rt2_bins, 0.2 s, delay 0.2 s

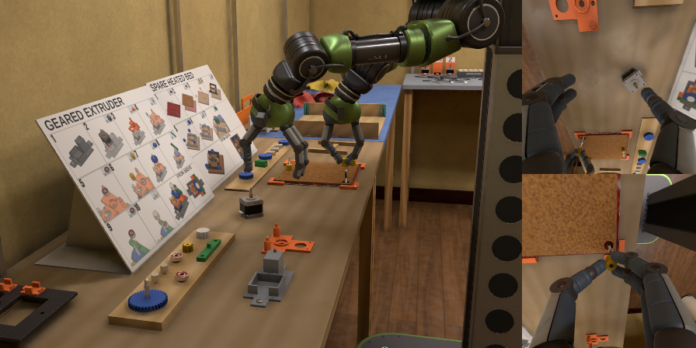R 258 62 74, -6 -1 -100, -100 -7 6, 5, tips 0 -11 145, 12 11 146, -12 10 146. L 368 329 117, 0 0 -100, 99 -14 0, 94, tips 0 56 146, 12 -54 147, -12 -55 147. Base. Camera 80 1456 444, 26 -92 -28, -96 -26 -2

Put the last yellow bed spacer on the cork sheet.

0 128 125 126 128 128 128 255 128 128 128 128 128 128 128 128 128 128 128 128 128 128 128 65 128 128 128 128 128 128 128 128 128 128 128 128
